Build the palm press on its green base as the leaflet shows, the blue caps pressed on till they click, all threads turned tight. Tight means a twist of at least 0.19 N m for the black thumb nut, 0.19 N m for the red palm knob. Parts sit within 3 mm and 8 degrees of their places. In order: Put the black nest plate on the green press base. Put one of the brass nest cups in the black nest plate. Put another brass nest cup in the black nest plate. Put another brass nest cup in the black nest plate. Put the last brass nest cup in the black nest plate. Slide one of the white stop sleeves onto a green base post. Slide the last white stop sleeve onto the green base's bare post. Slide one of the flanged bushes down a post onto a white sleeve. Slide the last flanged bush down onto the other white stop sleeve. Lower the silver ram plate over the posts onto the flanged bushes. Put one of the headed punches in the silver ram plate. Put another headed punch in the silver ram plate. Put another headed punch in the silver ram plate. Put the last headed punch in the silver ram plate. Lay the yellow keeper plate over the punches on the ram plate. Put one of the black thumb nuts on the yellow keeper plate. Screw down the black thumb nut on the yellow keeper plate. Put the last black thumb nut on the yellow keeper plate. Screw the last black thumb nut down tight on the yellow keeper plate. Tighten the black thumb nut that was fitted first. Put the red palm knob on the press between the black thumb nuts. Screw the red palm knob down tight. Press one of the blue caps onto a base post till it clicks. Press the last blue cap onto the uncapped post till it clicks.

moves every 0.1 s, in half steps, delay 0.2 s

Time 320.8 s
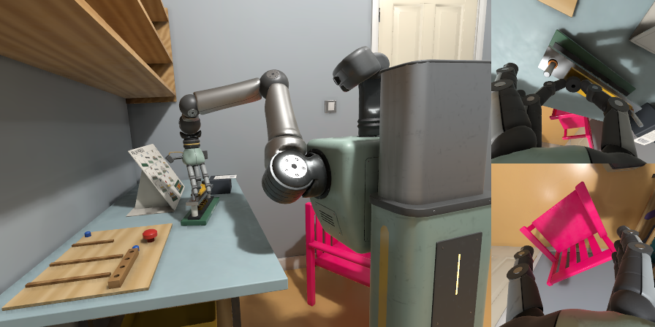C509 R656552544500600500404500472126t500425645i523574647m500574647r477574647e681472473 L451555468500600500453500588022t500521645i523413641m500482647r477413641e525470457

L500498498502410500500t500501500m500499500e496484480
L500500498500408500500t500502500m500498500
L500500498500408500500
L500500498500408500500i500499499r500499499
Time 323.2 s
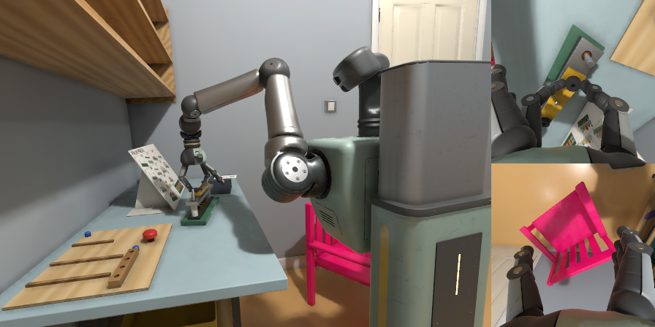C509 R656552544500600500404500472126t500425645i523574647m500574647r477574647e681472473 L451555468500600500402500482020t500520644i523404634m500482646r477404634e524464449

L499498496500608500500i500507504r500507504
L499498496500610500500t500492497i500507504r500507504
L500498498500610500500t500493498i500507504m500510497r500507504e500516520
L500498498500602500500t500494498i500506503m500508498r500506504
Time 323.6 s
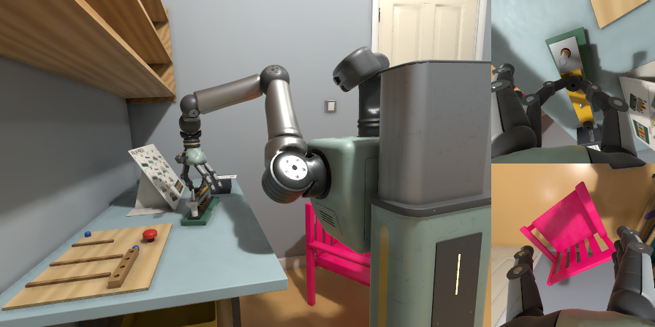C509 R656551544500600500404500472126t500425645i523574647m500574647r477574647e681472473 L451555468500600500420500560020t500520645i523412639m500482646r477412639e525468455

L499498496500564500500t500495498i500505503m500507498r500506503
L499498496500522500500i500504502m500507498r500504502
Lt500496499i500500501m500506498r500501500
Li500497499m500505498r500496498
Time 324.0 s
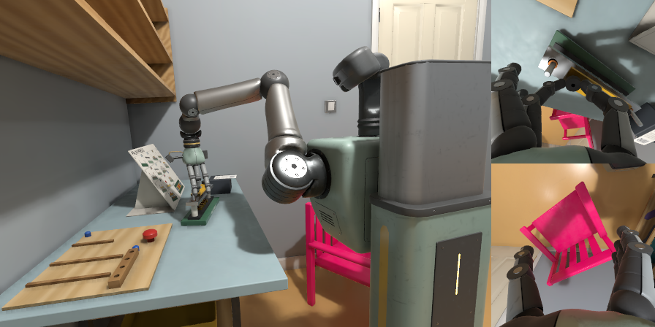C509 R656552544500600500404500472126t500425645i523574647m500574647r477574647e681472473 L451555468500600500458500591021t500520645i523418643m500481646r477419643e525470457

Lt500497499i500497499m500504499r500497498
L500500498500496500500t500499500i500501500m500501500r500499500
L500500498502486500500t500500499m500499500r500503501
L500500498502454500500t500501500i500502501
L502500498500424500500i500501500m500499500r500502501e501488485
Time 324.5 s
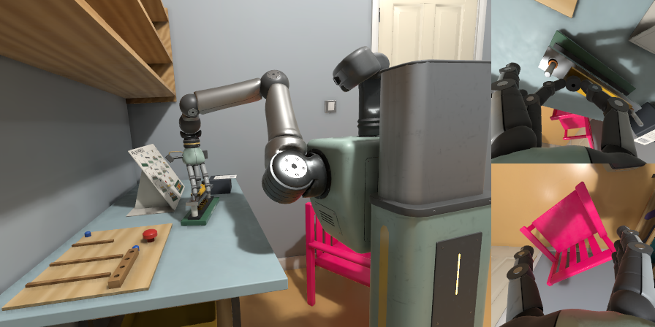C509 R656552544500600500404500472126t500425645i523574647m500574647r477574647e681472473 L451555468500600500455500589022t500521645i523417642m500481647r477416642e525470457

L502498498500412500500t500502500m500499500
L500498498500408500500t500502500m500498500
L500500498500408500500t500502500
L500500500500408500500e496484480
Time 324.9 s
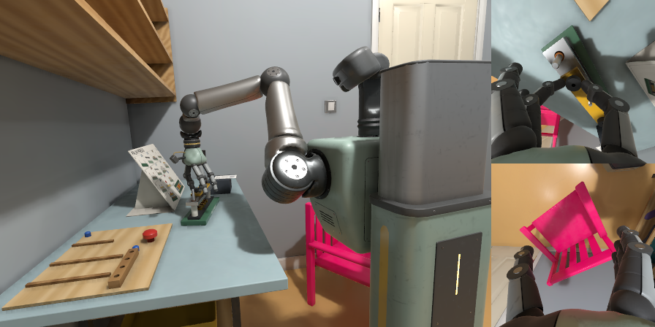C509 R656552544500600500404500472126t500425645i523574647m500574647r477574647e681472473 L451555468500600500415500552025t500523645i523418643m500480647r477419643e525467453

L500500500500408500500i500491496r500491495
L500498498500410500500i500486492r500487493
L500500498502410500500i500485490r500487492
L500500498502410500500i500489492r500488491
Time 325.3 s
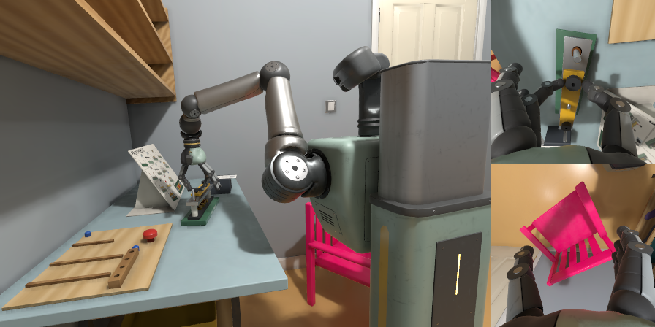C509 R656551544500600500404500472126t500425645i523574647m500574647r477574647e681472473 L451555468500600500401500484028t500524645i523414641m500479647r477415641e525464449

L498498498500406500500i500492493r500491493
L498498498500416500500i500495496r500493494e491486477
L500500498500448500500i500497497r500496497
hold
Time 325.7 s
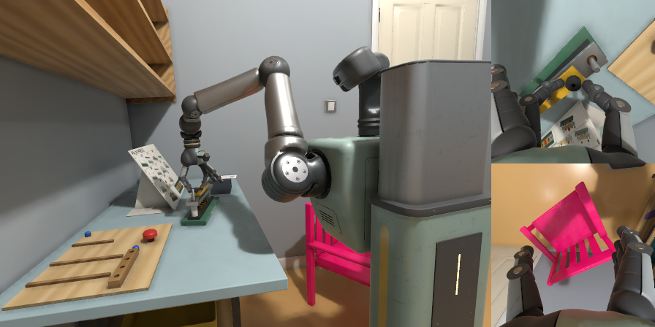C509 R656552544500600500404500472126t500425645i523574647m500574647r477574647e681472473 L451555469500600500433500426028t500524645i523400631m500478647r477400631e523461445

L500498498500498500500r500499499
hold
Lt500498500m500502500
L500500498500502500500t500497499m500503499
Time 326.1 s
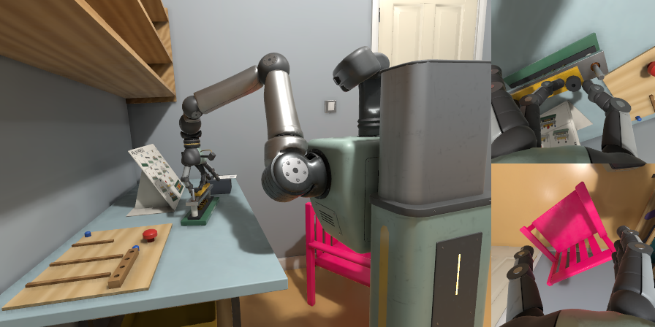C509 R656552544500600500404500472126t500425645i523574647m500574647r477574647e681472473 L451555469500600500446500416028t500524645i523398629m500478647r477398630e523460444

L500500498500504500500t500491497i500502502m500512496r500503502
L500498498500506500500t500497500i500499500m500502500r500499500
L500498498500516500500t500495499i500501501m500506499r500500501
L500498498500552500500t500490497i500505504m500515495r500503503
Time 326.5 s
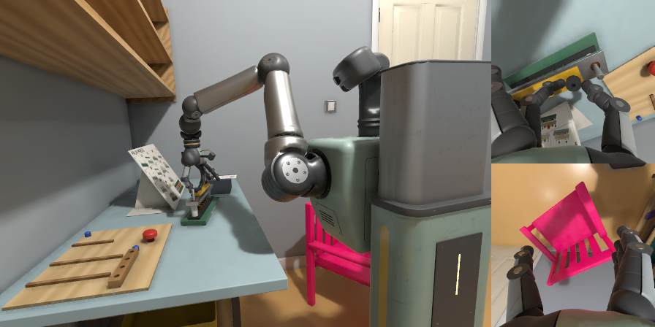C509 R656552544500600500404500472126t500425645i523574647m500574647r477574647e681472473 L451555469500600500443500418022t500521644i523398630m500482646r477400631e523461444

L500498498502588500500t500486495i500506505m500521491r500506505
L500498498500606500500t500489496i500506505m500516493r500508507
L499498496500610500500t500490497i500506505m500514495r500507505
L499498496500610500500t500492497i500507505m500511496r500505503e503516522
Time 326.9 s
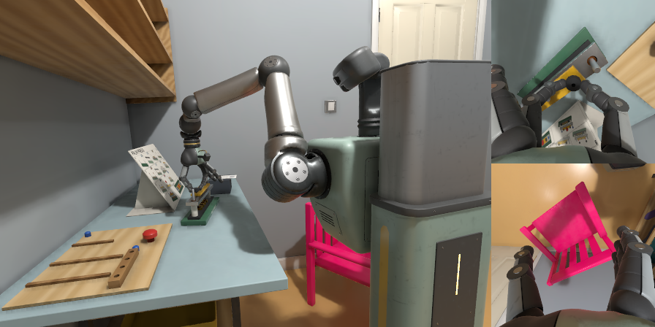C509 R656552544500600500404500472126t500425645i523574647m500574647r477574647e681472473 L451555469500600500412500452019t500520645i523402633m500483646r477404635e524463448

L499498496500608500500t500493498i500507505m500510497
L499498496500610500500t500494498i500507504m500509497r500505503
L499498496500610500500t500495499i500507504m500508498r500507504
L499498496500610500500i500506503m500507498e500516518
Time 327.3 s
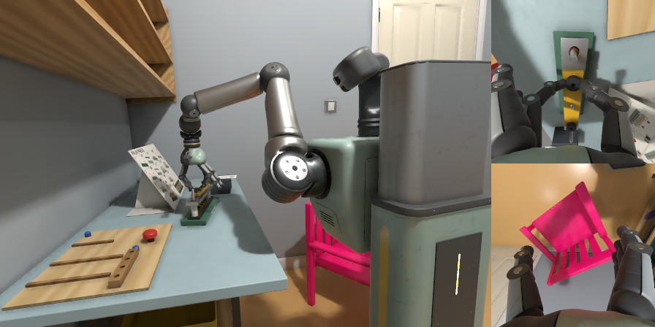C509 R656551544500600500404500472126t500425645i523574647m500574647r477574647e681472473 L451555468500600500405500532020t500520645i523410639m500483646r477410639e525467453

L500498498500600500500t500496499i500505502m500506498r500503502
L500498498500562500500i500501500m500505498
L500498498500524500500t500497499i500497498m500503499r500497498
Lt500498499i500493496r500494496
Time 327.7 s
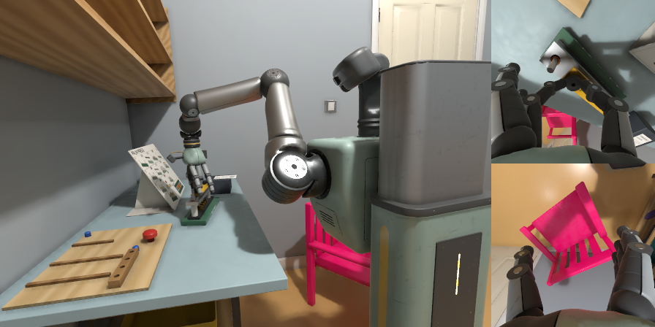C509 R656552544500600500404500472126t500425645i523574647m500574647r477574647e681472473 L451555468500600500454500589020t500520645i523417642m500482646r477416643e525470457

Li500492496m500503499r500492495
L499500496502498500500t500499499i500495497m500502499r500495497
L500500498502494500500t500499500i500502501m500501500r500502501
L500500498500484500500t500499500i500506503m500499500r500506504
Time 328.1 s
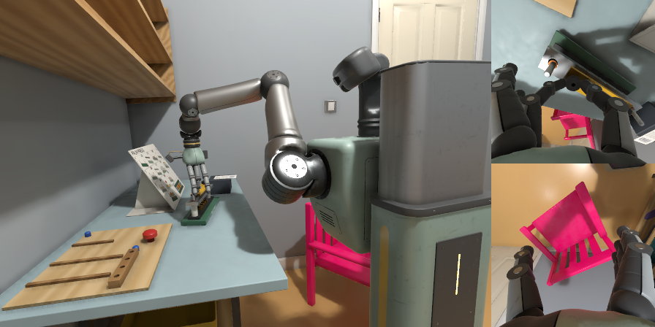C509 R656551544500600500404500472126t500425645i523574647m500574647r477574647e681472473 L451555468500600500458500591021t500521645i523410638m500482646r477410639e525470457

L500500498500456500500t500501500r500505503
L500500498500424500500m500499500e499486486
L500500498500412500500t500501500m500499500
L500498498500408500500t500502500m500498500
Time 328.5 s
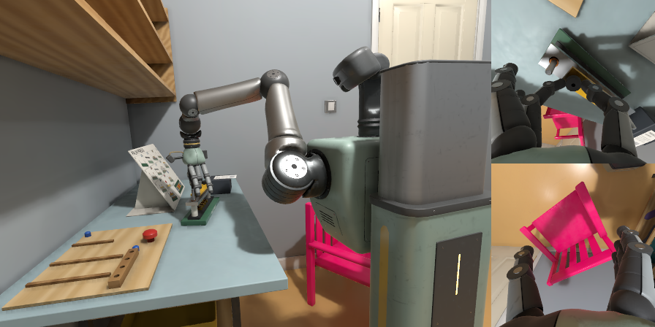C509 R656552544500600500404500472126t500425645i523574647m500574647r477574647e681472473 L451555468500600500437500578024t500522645i523414641m500480647r477414641e525469455

L500500498500408500500
L500500498500408500500i500492495r500492495
L500500498502408500500i500487492r500488492e495484477
L500498498502406500500i500487492r500487491
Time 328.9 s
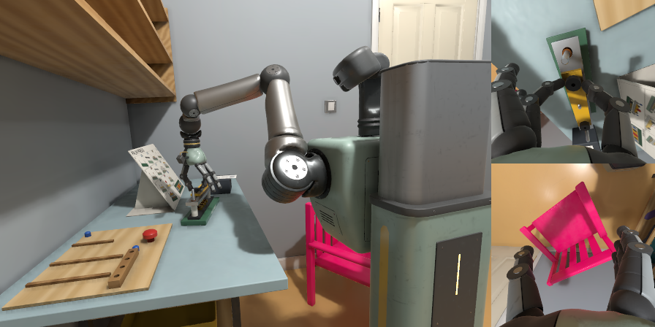C509 R656552544500600500404500472126t500425645i523574647m500574647r477574647e681472473 L451555468500600500402500520027t500523645i523415641m500479647r477415642e525466452

L500498498500406500500i500490493r500490492
L500500500500410500500i500494495r500493494
L500500500500410500500
L500500498500414498500
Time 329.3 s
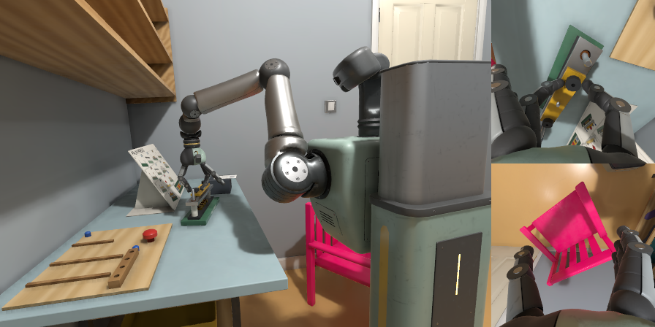C509 R656551544500600500404500472126t500425645i523574647m500574647r477574647e681472473 L451555468500600500412500452028t500524645i523401632m500478647r477401632e524463447

L499498496500448500500
Lr500499499
L500498498502498500500
hold
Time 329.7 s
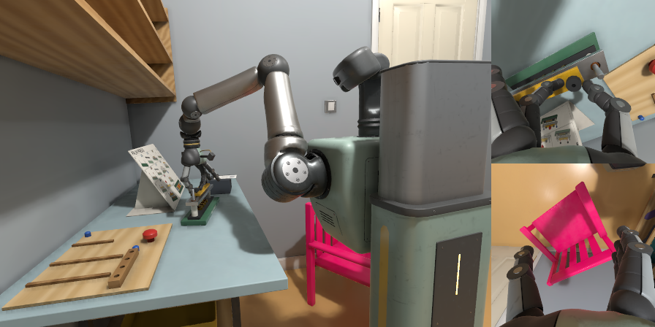C509 R656551544500600500404500472126t500425645i523574647m500574647r477574647e681472473 L451555468500600500446500416028t500524645i523398630m500478647r477398630e524461445

L498500498500500500500
Lt500498500m500502500
L500500498500502500500t500497499m500503499
L500498498500504500500t500491497i500503502m500513496r500503503
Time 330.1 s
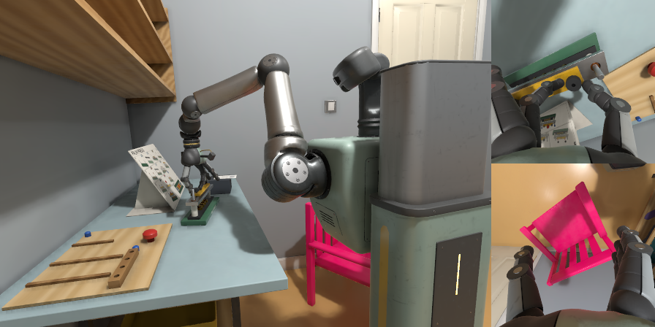C509 R656551544500600500404500472126t500425645i523574647m500574647r477574647e681472473 L451555469500600500446500416028t500524645i523398629m500478647r477398629e523461445

L500498498500506500500t500497500i500499500m500502500r500499500
L500498498500516500500t500495499i500501501m500507498r500501501
L500498498500552500500t500490497i500504503m500514495r500504503e502504508
L502500498500590500500t500488495i500506505m500518492r500507506
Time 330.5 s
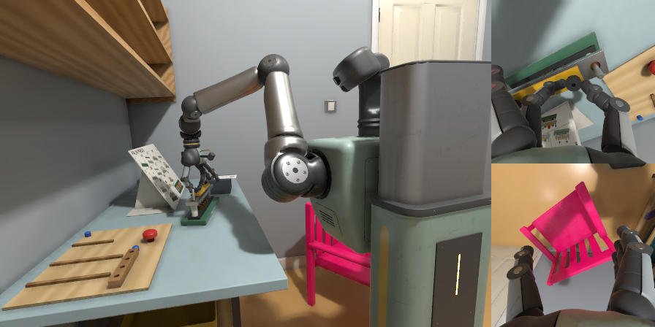C509 R656552544500600500404500472126t500425645i523574647m500574647r477574647e681472473 L451555469500600500443500418022t500521645i523399630m500482646r477398629e523461445

L502498498500606500500t500490496i500506505m500515494r500507506
L500498498500610500500t500491497i500506505m500513495r500505504
L499498496500610500500i500507505m500512496r500505503
L499498496500608500500t500492497i500507504r500504503e502516520
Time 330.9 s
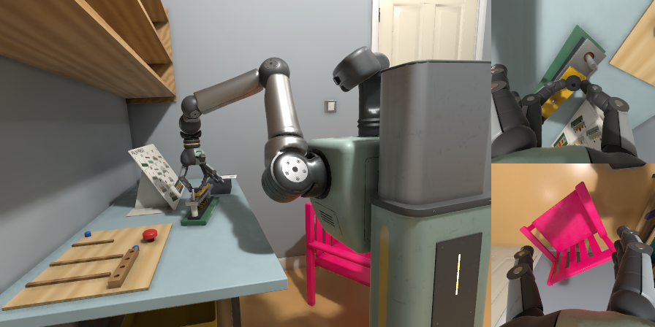C509 R656552544500600500404500472126t500425645i523574647m500574647r477574647e681472473 L451555469500600500404500471019t500520644i523404635m500483646r477406637e524464450

L499498496500608500500t500492498i500507504
L499498496500610500500t500493498i500507504m500511497r500504502
L499498496500612500500i500507504r500501501
L499498496500602500500i500507504m500510497r500501500e499512516
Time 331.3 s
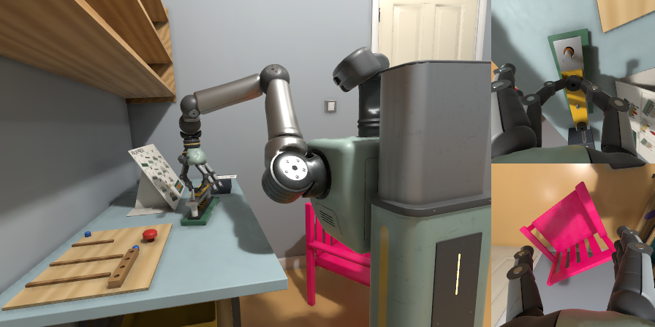C509 R656552544500600500404500472126t500425645i523574647m500574647r477574647e681472473 L451555468500600500414500551020t500520645i523412640m500483646r477410639e525468455

L497498497500564500500t500494498i500507503m500508497r500503501
L497498497502522500500t500495499i500504502m500507498r500502501
Lt500496499i500499500m500506498r500503501
L500498498i500495498m500505498
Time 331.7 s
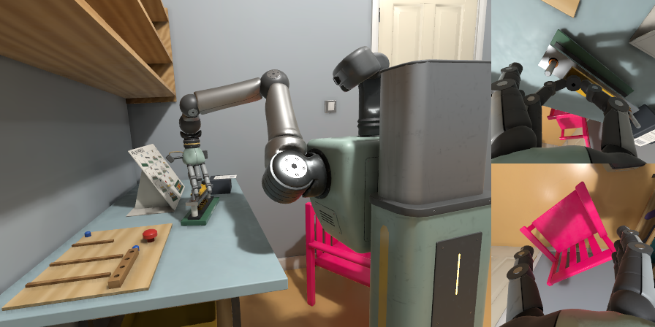C509 R656552544500600500404500472126t500425645i523574647m500574647r477574647e681472473 L451555468500600500457500590020t500520645i523420644m500483646r477414641e525470457

Lt500497499i500496498m500504499r500501500
L500500498500496500500t500499500i500501500m500501500r500499500
L500500498500484500500t500501500i500504501m500501500
L500500498500454500500m500499500r500499500
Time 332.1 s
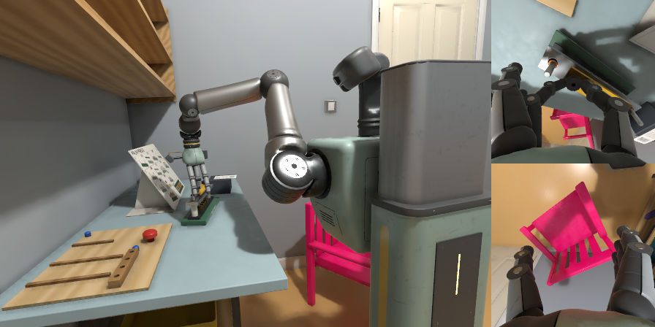C509 R656552544500600500404500472126t500425645i523574647m500574647r477574647e681472473 L451555468500600500457500590021t500521645i523417643m500482646r477416642e525470457

L500500498500424500500t500501500i500502501
L500500498500410500500t500501500m500499500
L500500498500408500500t500502500m500498500e498486482
L500500498500408500500t500502500
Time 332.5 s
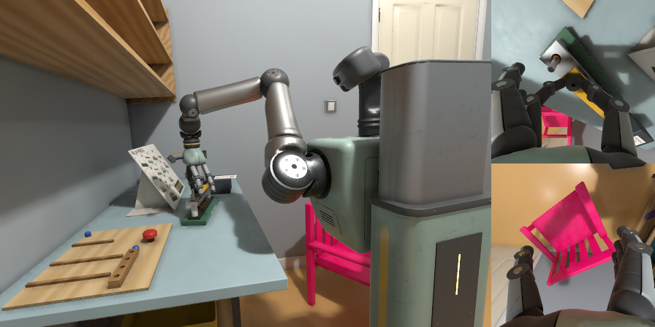C509 R656552544500600500404500472126t500425645i523574647m500574647r477574647e681472473 L451555468500600500419500559024t500522645i523421644m500480647r477414642e525468455

L500498500500410500500m500499499
L500500498500410500500i500489494m500499500r500492495
L500500498500410500500i500486492r500489492
L500500498500408500500i500486492r500489492e495484477
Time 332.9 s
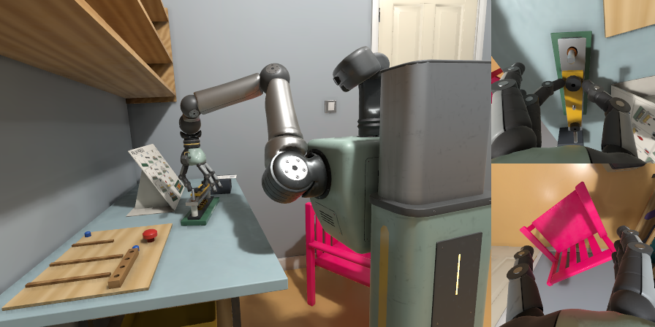C509 R656552544500600500404500472126t500425645i523574647m500574647r477574647e681472473 L451555469500600500400500502027t500524645i523421644m500479646r477414642e525465451

L500498498502406500500i500488492r500491493
L500498498502410500500i500490493r500493494
L500500498500416500500i500492493r500495496
L500500498500446500500r500497497
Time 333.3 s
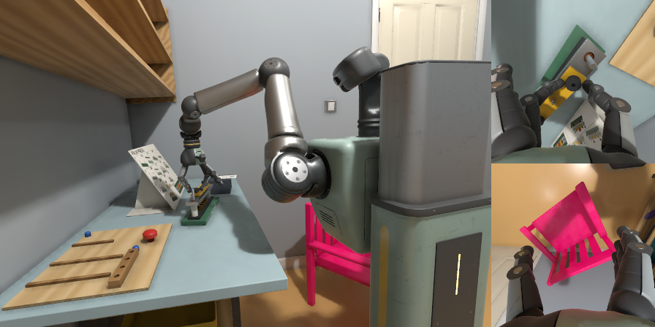C509 R656552544500600500404500472126t500425645i523574647m500574647r477574647e681472473 L451555469500600500422500437028t500524645i523405635m500478647r477402633e524462446

Li500498498r500498498
L500498498500498500500
Li500498498
Lt500497500i500496497m500502500
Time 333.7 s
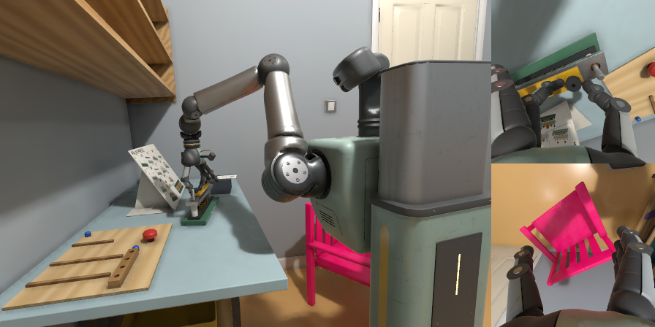C509 R656552544500600500404500472126t500425645i523574647m500574647r477574647e681472473 L451555468500600500446500416028t500524645i523401632m500478647r477398629e523461445

L500500498500502500500t500497499m500503499
L500498498500504500500t500491497i500498498m500513496r500502502
L500498498500508500500t500497500i500498498m500502500r500499500
L500498498500516500500t500495498i500501500m500506498r500501501
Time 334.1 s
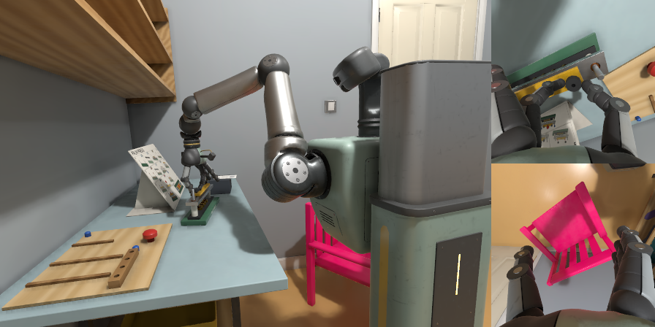C509 R656552544500600500404500472126t500425645i523574647m500574647r477574647e681472473 L451555469500600500445500416023t500522645i523399630m500481646r477398629e523461445

L500498498500552500500t500490497i500505504m500513495r500505504
L500498498500588500500t500488496i500506505m500518493r500506505
L500498498500606500500i500506505m500516494r500506505
L500498498500610500500i500506505r500506505e500514520
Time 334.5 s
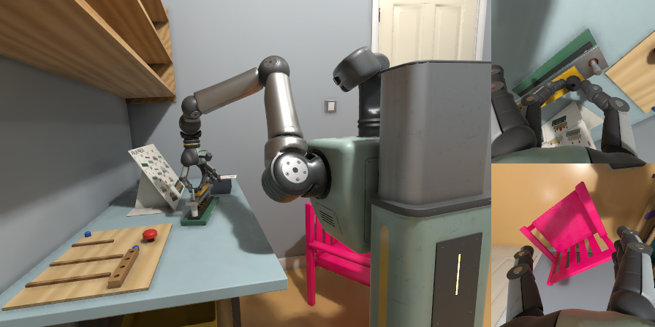C509 R656551544500600500404500472126t500425645i523574647m500574647r477574647e681472473 L451555469500600500418500443020t500520644i523402633m500483646r477401632e524463448

L500498498500610500500t500491497i500507505m500513496r500506505
L499498496500610500500t500492497i500507504m500512496r500507505
L499498496500612500500i500507504m500511496r500507504
L500498498500610500500t500493498i500507504m500510497r500505503
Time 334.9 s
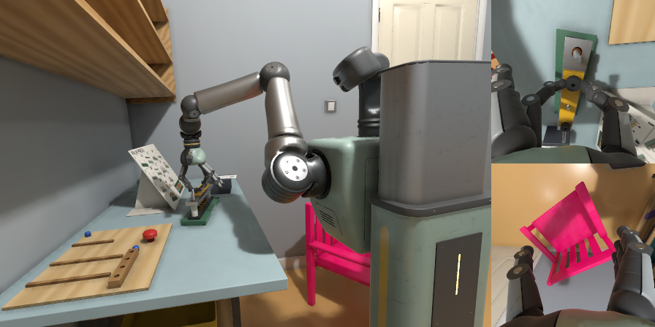C509 R656551544500600500404500472126t500425645i523574647m500574647r477574647e681472473 L451555468500600500402500522020t500520644i523410639m500483646r477408638e525466452

L499498496500610500500t500494498i500507504m500509497r500505503e497514517
L499498496500602500500i500507504r500507504
L500498498500564500500t500495498i500507503m500508497r500506503
Li500504502r500503502
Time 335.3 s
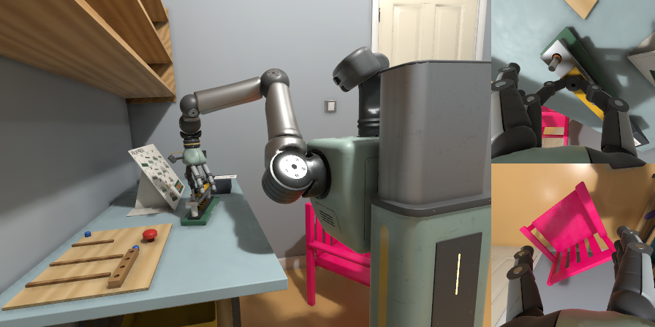C509 R656551544500600500404500472126t500425645i523574647m500574647r477574647e681472473 L451555468500600500449500586020t500520645i523417643m500482646r477415642e525470457

Lt500495499r500502501
Li500499500
Lt500496499m500506498r500500499
L500500498500496500500t500499499i500500499m500502499r500499499
L500500498500484500500t500500499i500501500m500499500
